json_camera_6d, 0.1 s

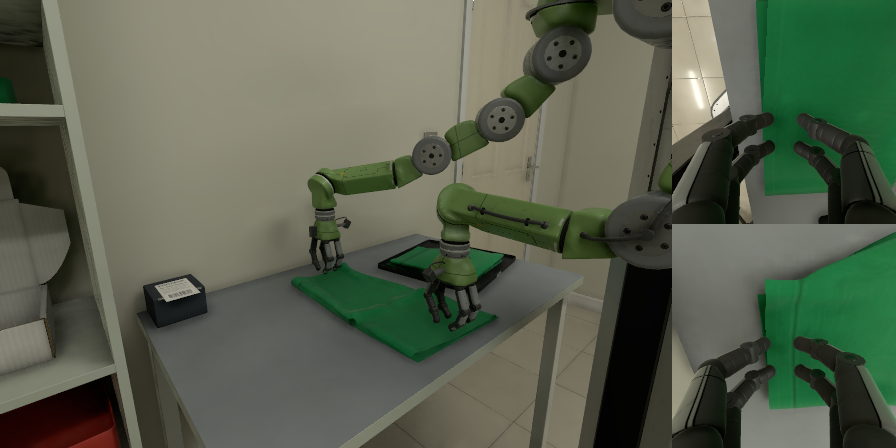R -29 130 1080, 2 97 25, 58 19 -79, 25, tips 19 -22 146, 18 18 146, -18 20 146, -18 -18 146. L 250 208 777, 2 97 24, -57 -19 80, 25, tips 18 21 147, 18 -19 146, -18 -18 146, -18 20 146. Base. Camera 1232, -2 -97 -24
{"right": {"position": [-0.029, 0.130, 1.080], "rotation": [0.814, -0.160, 0.558, 0.580, 0.189, -0.792], "gripper": 0.025, "thumb": [0.019, -0.022, 0.146], "index": [0.018, 0.018, 0.146], "middle": [-0.018, 0.020, 0.146], "ring": [-0.018, -0.018, 0.146]}, "left": {"position": [0.250, 0.208, 0.777], "rotation": [-0.819, 0.155, -0.552, -0.573, -0.186, 0.798], "gripper": 0.025, "thumb": [0.018, 0.021, 0.147], "index": [0.018, -0.019, 0.146], "middle": [-0.018, -0.018, 0.146], "ring": [-0.018, 0.020, 0.146]}, "base": [0.000, 0.000, 0.000]}

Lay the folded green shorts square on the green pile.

{"right": {"position": [-0.021, 0.120, 1.073], "rotation": [0.811, -0.163, 0.562, 0.584, 0.187, -0.790], "gripper": 0.066, "thumb": [0.019, -0.041, 0.146], "index": [0.018, 0.041, 0.147], "middle": [-0.018, 0.040, 0.147], "ring": [-0.018, -0.041, 0.147]}, "left": {"position": [0.244, 0.196, 0.777], "rotation": [-0.819, 0.155, -0.552, -0.573, -0.185, 0.798], "gripper": 0.065, "thumb": [0.018, 0.040, 0.147], "index": [0.018, -0.041, 0.147], "middle": [-0.018, -0.041, 0.147], "ring": [-0.018, 0.041, 0.147]}, "base": [0.000, 0.000, 0.000]}
